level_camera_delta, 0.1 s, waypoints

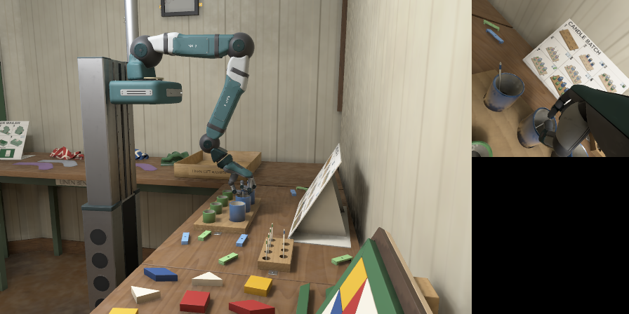R 30 375 1307, 6 100 -2, 99 -6 -13, 1, tips 18 34 106, 19 56 107, 7 45 63. Base. Camera 456, 0 17 99, 100 0 0

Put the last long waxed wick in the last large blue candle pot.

R500500501500500500510t499494500i498511500m500498509 B499500500
